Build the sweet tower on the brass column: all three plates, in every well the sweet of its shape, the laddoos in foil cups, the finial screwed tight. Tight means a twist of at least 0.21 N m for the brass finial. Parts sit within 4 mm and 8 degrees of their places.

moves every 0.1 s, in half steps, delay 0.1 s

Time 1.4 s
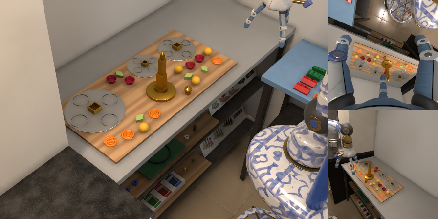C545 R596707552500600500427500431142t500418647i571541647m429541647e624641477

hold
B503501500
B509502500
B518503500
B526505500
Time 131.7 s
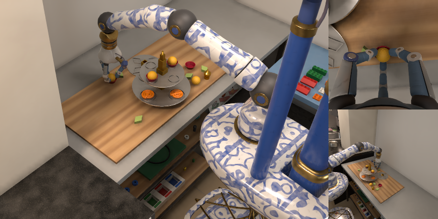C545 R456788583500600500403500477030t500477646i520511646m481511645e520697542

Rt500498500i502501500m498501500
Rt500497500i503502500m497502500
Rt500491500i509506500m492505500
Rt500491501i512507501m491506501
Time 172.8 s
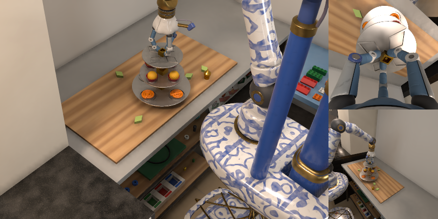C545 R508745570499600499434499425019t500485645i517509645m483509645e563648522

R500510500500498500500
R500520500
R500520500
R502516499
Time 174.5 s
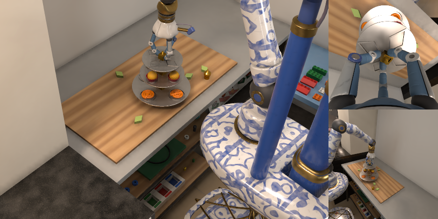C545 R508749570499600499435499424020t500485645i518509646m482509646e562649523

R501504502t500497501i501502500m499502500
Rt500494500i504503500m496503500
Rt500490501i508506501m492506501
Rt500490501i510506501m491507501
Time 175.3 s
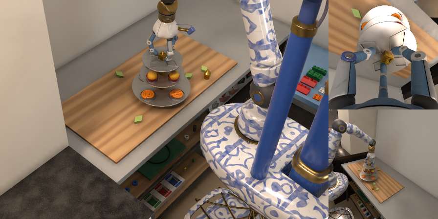C545 R508749570499600499435498424045t500472647i528516646m473516646e562649523

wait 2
R500486500i503502502m497502502
R505466504m497501502
R526458520502502499500i497498500m503498500
R550468540502506499500i494496499m505496499
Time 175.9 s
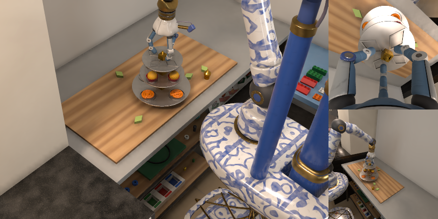C545 R509745571499600499435499424051t500471647i531518648m469518648e564648522

R567498556500510500500m505497499
R574530561500512500500
R568558557500514500500
R560576548501516497500
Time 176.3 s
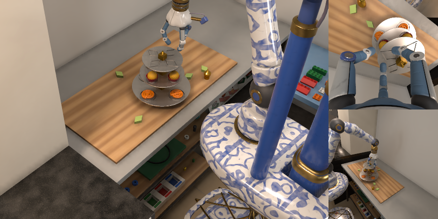C545 R522744582499600499430499429043t500471647i526515647m474515647e568647524

R550588540501516497500m501499500
R539596532502514499500
R530600523502514499500
R519596515502512499500
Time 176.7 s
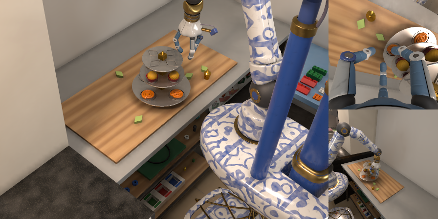C545 R533763591500600499422499437042t500471647i526515647m475514647e565652534

R511576508502508499500
R505550502502506499500e479520520
R500524500
R497508499
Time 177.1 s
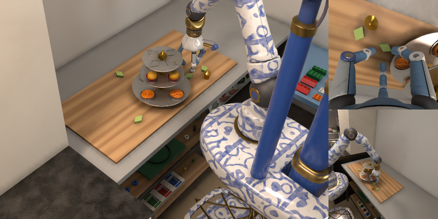C545 R536780593501600499418500443042t500471647i526515647m475514647e561659543

hold
hold
hold
hold
R502516499
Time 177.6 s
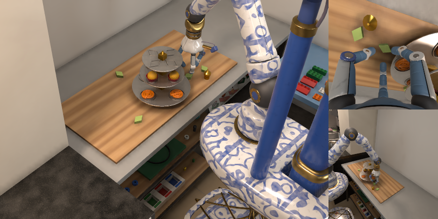C545 R536781593501600500418500443042t500471647i526515647m475514647e560659543

R502532499
R502538499
R502536499500498500500
R500528500
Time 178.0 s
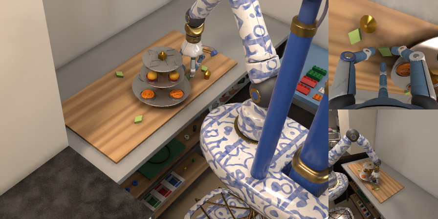C545 R536787592501600499418500443042t500471647i526515647m475514647e559662546

R500520500
R500510500
hold
hold
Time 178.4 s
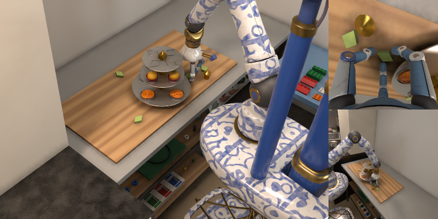C545 R536791592501600499418500442042t500471647i526515647m475514647e557664548

Rt500503500i497498500m503498500
Rt500508500i492496500m505497500
Rt500510500i491495500m505497500
Rt500505500i495497500m505497500
Rt500501500i499499499m502499499
